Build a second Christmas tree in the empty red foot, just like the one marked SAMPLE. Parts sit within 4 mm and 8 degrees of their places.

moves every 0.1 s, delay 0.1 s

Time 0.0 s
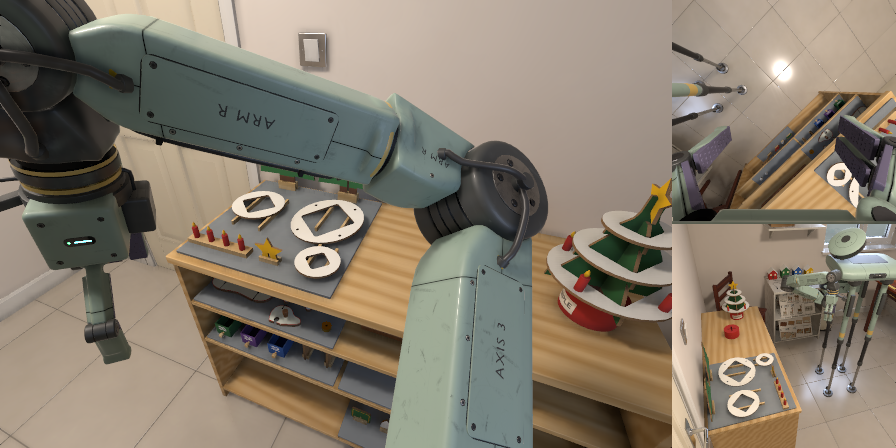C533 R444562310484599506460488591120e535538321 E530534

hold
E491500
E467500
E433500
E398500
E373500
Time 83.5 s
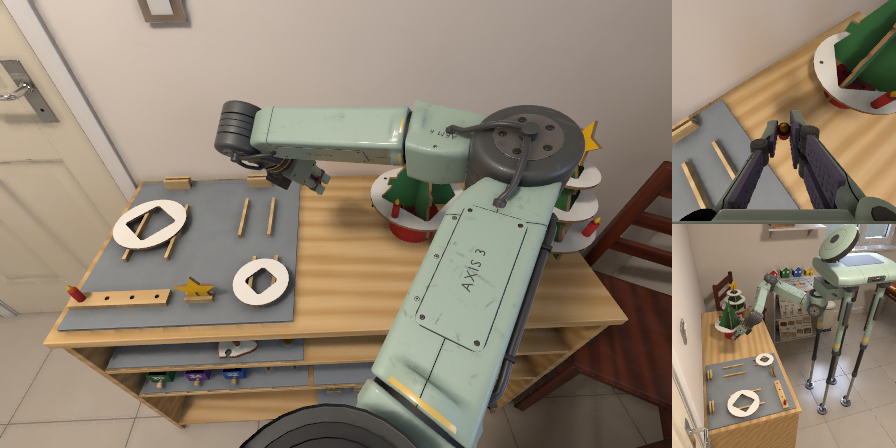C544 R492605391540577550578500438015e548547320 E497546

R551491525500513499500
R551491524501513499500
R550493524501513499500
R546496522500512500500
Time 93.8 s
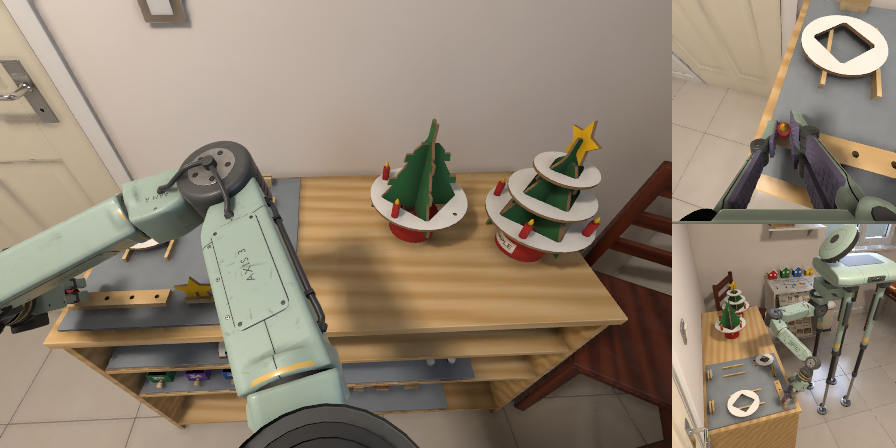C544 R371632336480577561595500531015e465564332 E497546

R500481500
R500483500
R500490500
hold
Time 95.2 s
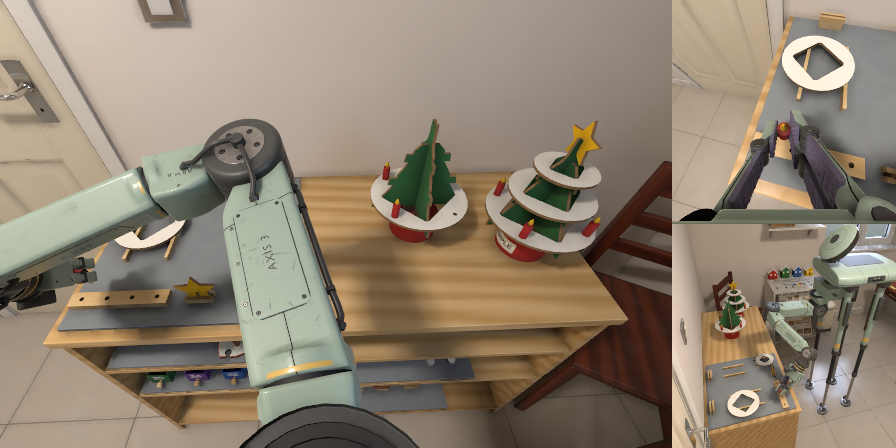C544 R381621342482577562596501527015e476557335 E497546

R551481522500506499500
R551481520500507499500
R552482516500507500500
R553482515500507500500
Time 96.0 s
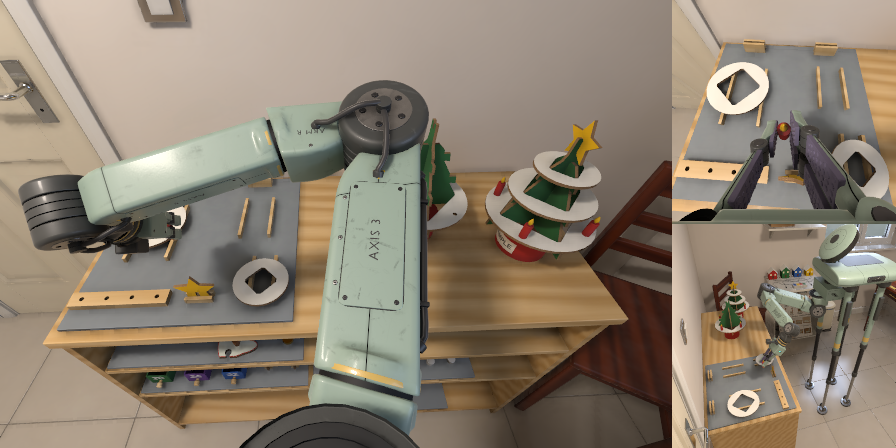C544 R423606356493577564599500510015e515546333 E497546

R555485505500507500500
R555485504500507500500
R555485502500507499500
R556486502500507499500
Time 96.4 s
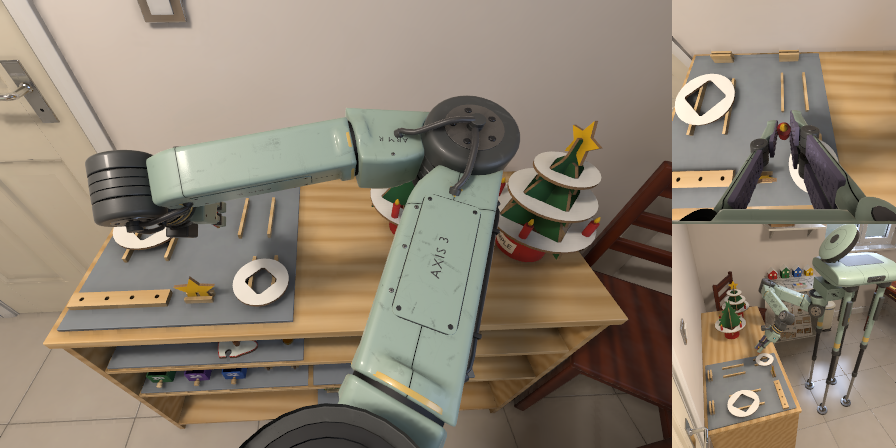C544 R446599358499577564600501501015e537548327 E497546

R556488501500507499500
R556489501500507500500
R557490500500507500500
R557491500500507499500
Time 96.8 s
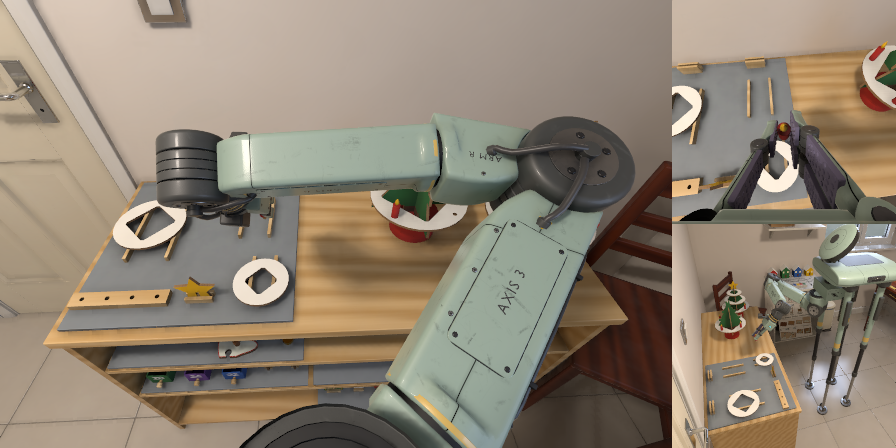C544 R469594358505576564600500492015e556548314 E497546

R558492501499507499500e538502455
R557493501499507500500e533502453
R556495502500507500500
R557497503500507499500
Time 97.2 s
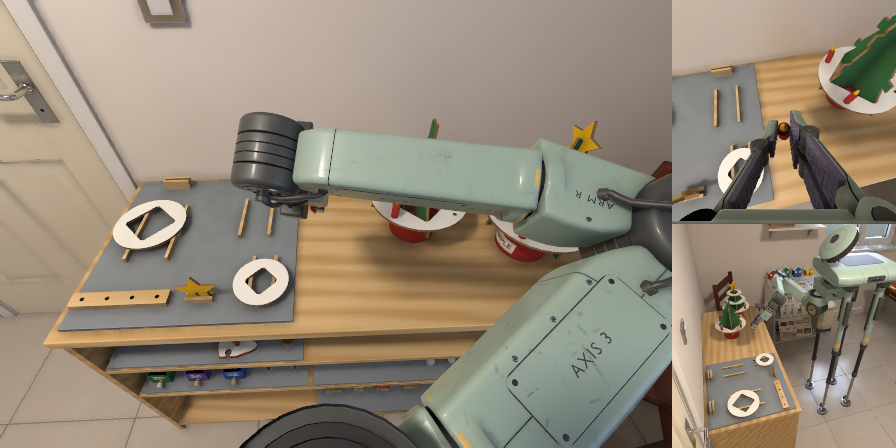C544 R493590359511577563598500482015e573550296 E497546

R558499506500507499500
R557500507500507500500
R557503509500507500500
R557505511501507500500
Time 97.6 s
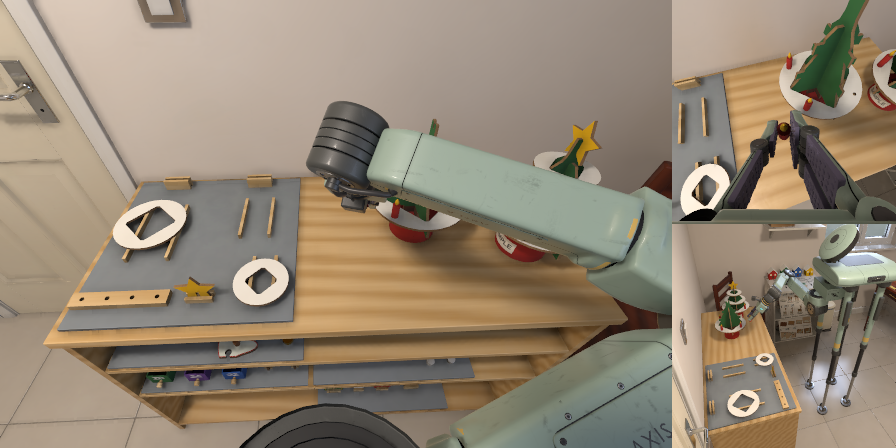C544 R516590361517577562596500473015e583555278 E497546

R556507513500507499500
R555509515500507499500
R553510517500507499500
R551512519501507500500
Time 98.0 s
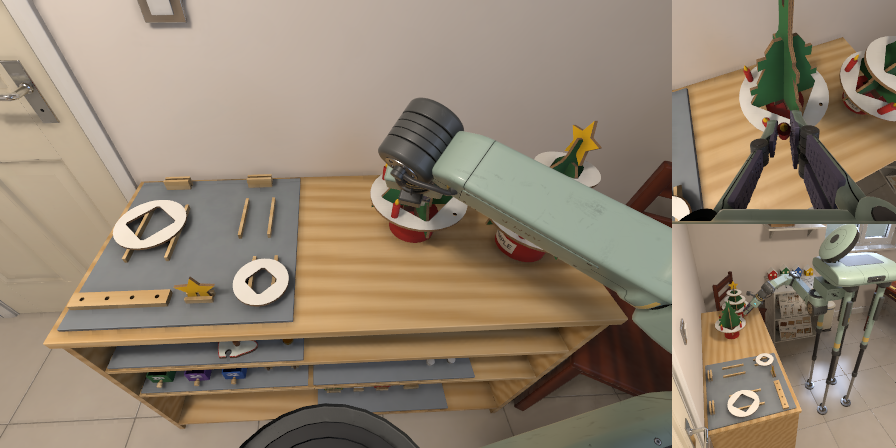C544 R539592366523577559593500464015e587562266 E497546

R547514521501506500500
R543517521501505500500
R532523517500503499500
R519526511500502499500
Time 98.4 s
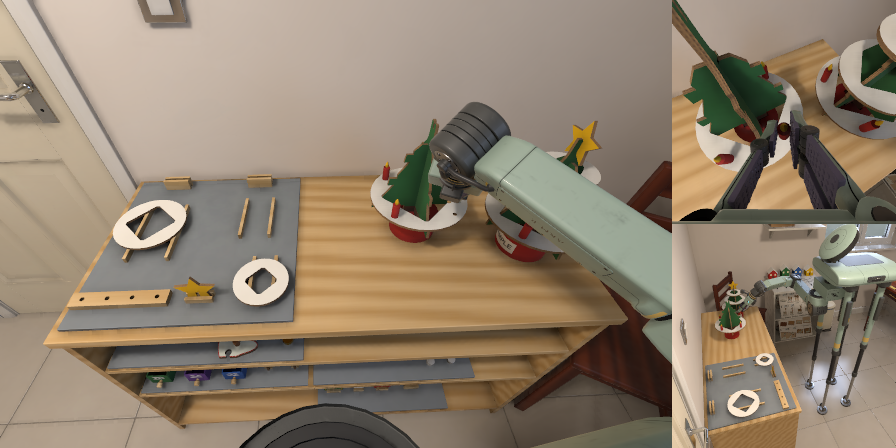C544 R559598374528577558590500456015e588567263 E497546

R507523507
R502517504
R500509502
hold
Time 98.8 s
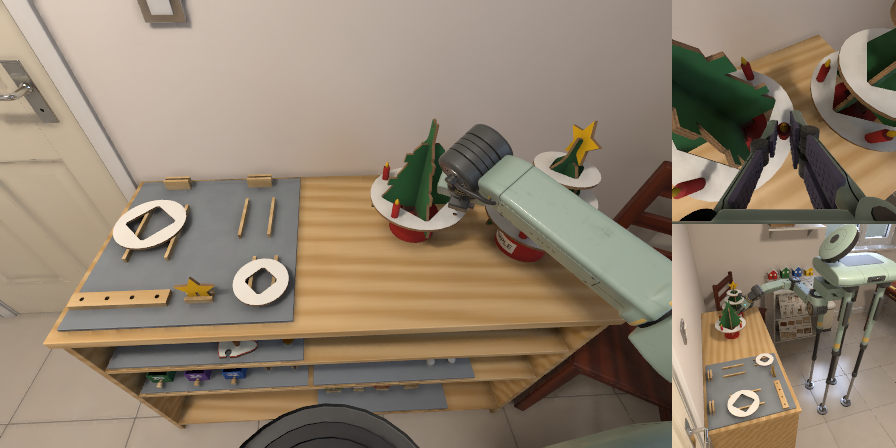C544 R564607378530577557589499455015e588572264 E497546

hold
hold
R500501500
hold
R500503500
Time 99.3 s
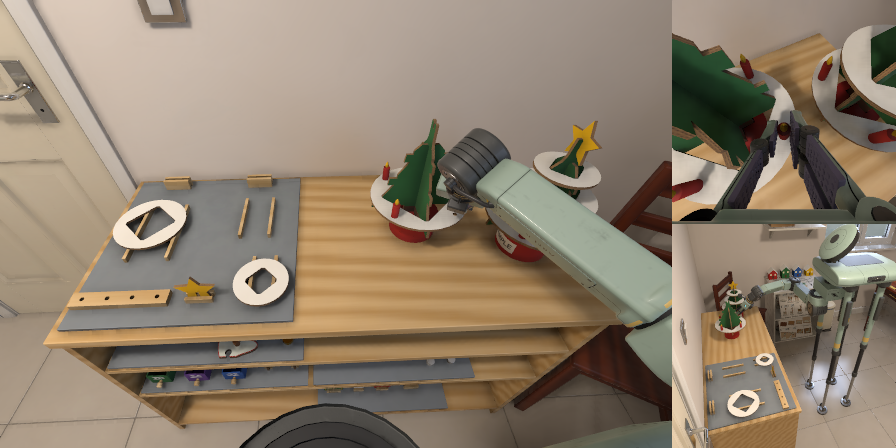C544 R564608378529577557589499455015e588572264 E497546

R500504500500501501500
R500505500
R500505500
R500505500
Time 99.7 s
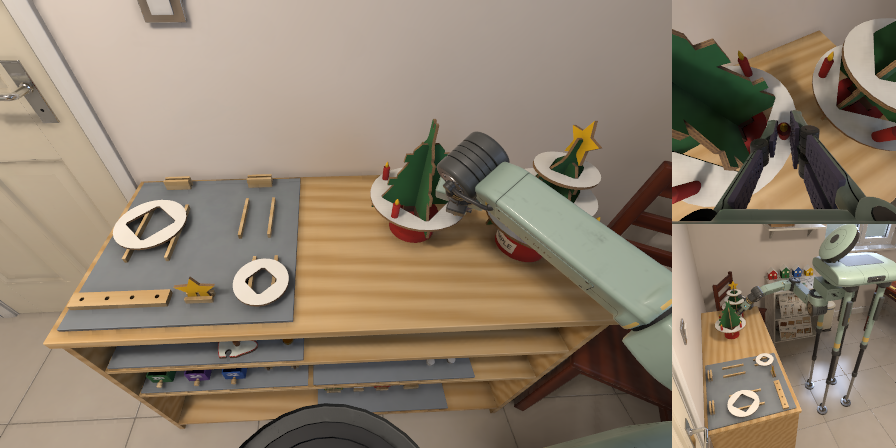C544 R564610378529577557589500454015e589573264 E497546

R500505500
R500505500
R500504500
R500503500
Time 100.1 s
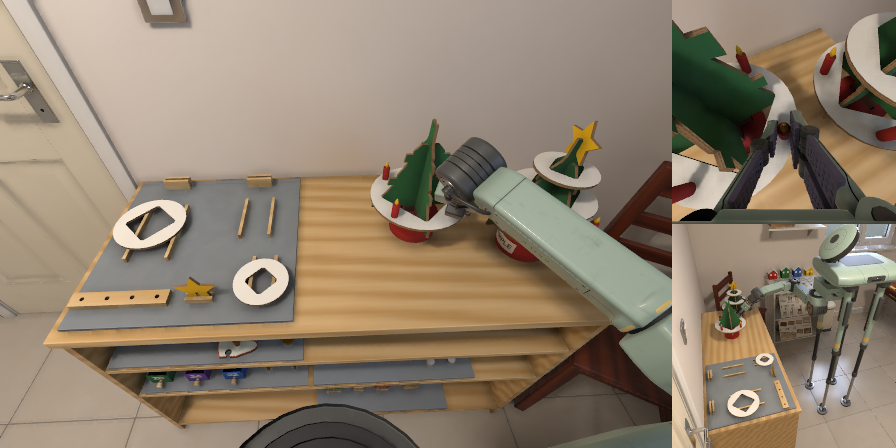C544 R564612378529577557589500454015e589574264 E497546

hold
hold
hold
R500500500500500500513
hold
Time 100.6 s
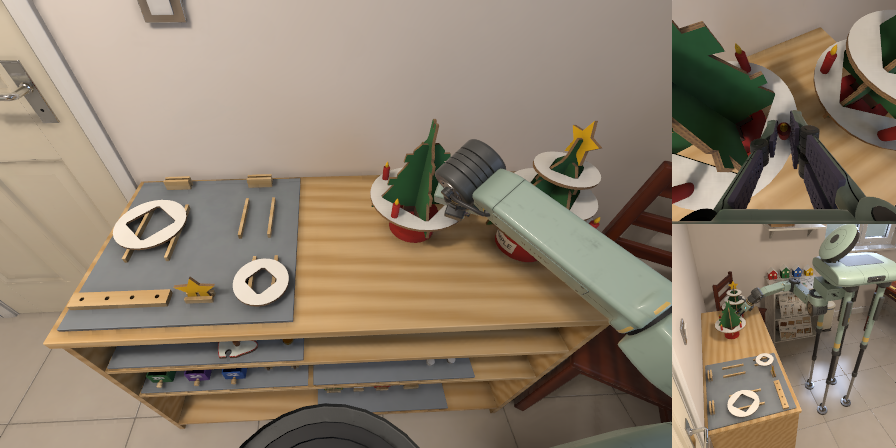C544 R564612378529577557589500454015e589575264 E497546

hold
hold
hold
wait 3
R499495498
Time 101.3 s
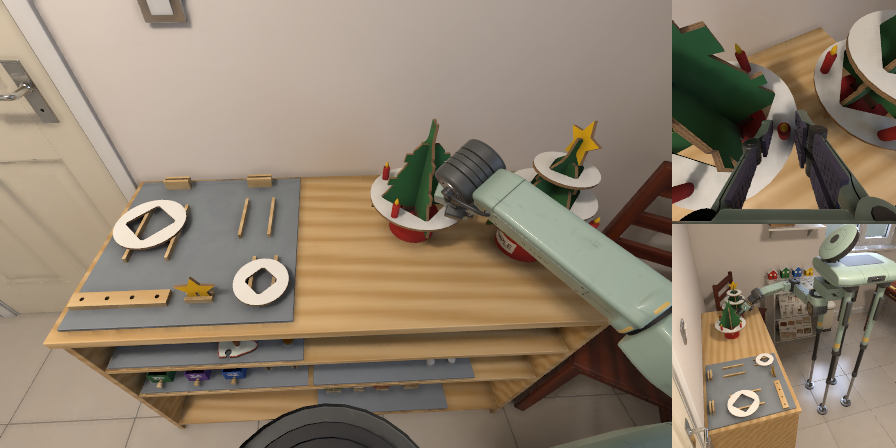C544 R564612378529577557589500454028e589575264 E497546

R498490496
R496482492
R493475488
R485472483
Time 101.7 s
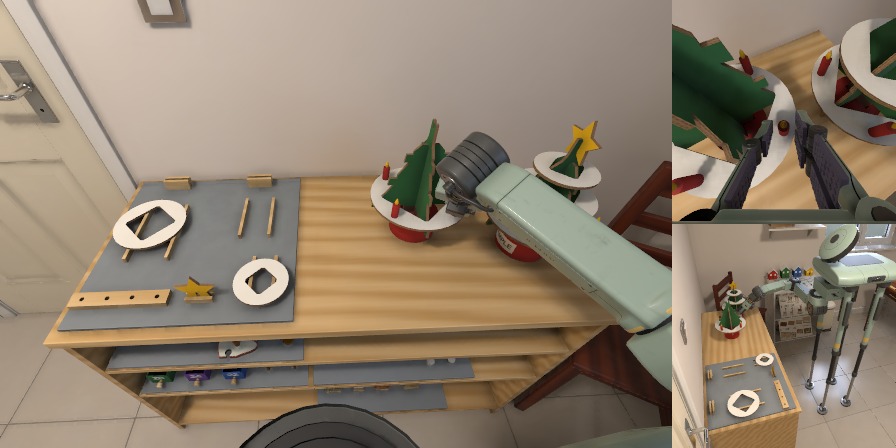C544 R563607375529577557589500454028e589573263 E497546

R477475478498500501528
R467479472496501502500
R459482469495502503500
R452486470495502503500
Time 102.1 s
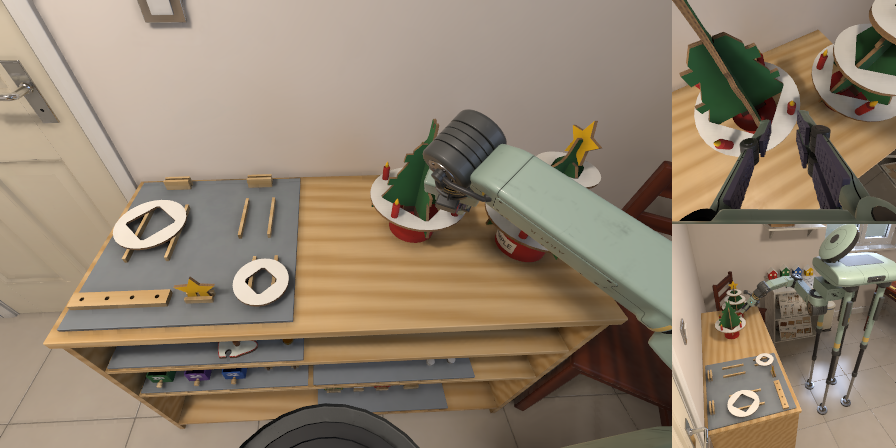C544 R552597365528579554588500453036e588566261 E497546

R450489473495502503500
R447492477494502503500
R445494481494502503500
R442498487493503503500
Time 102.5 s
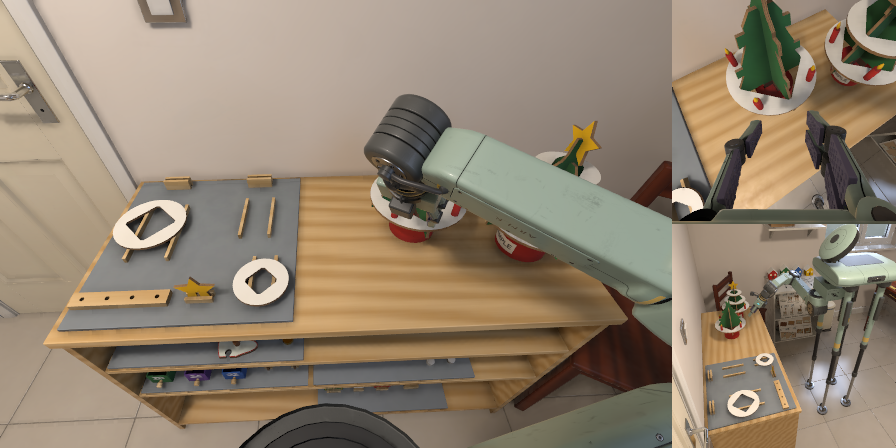C544 R532593355527583548587501451056e586558268 E497546

R442501492493503504500
R441504497494502504500
R441505500494502504500
R441507504494502504500
